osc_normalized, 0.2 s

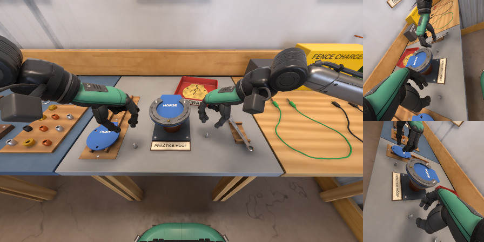R 451 -97 82, 0 1 -100, 62 79 1, 28, tips 15 25 124, 23 68 125, 6 68 125, -10 40 66, -21 39 60. L 404 159 117, 1 1 -100, -62 79 0, 24, tips 15 -28 124, 24 -67 125, 6 -66 125, -10 -40 65, -21 -39 59. Base. Head 0 34. Camera 183 0 372, 68 0 -73, 0 -100 0

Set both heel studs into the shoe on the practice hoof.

[0.002, 0.000, -0.077, 0.000, 0.000, 0.000, 0.41, 0.000, 0.000, 0.000, 0.000, 0.000, 0.000, 0.000, 0.000, 0.000, 0.000, 0.000, 0.000, 0.000, 0.000, 0.000, 0.003, 0.000, -0.191, 0.000, 0.000, 0.000, 0.42, 0.000, 0.000, 0.000, 0.000, 0.000, 0.000, 0.000, 0.000, 0.000, 0.000, 0.000, 0.000, 0.000, 0.000, 0.000, 0.000, 0.000, 0.000, 0.000, 0.000]
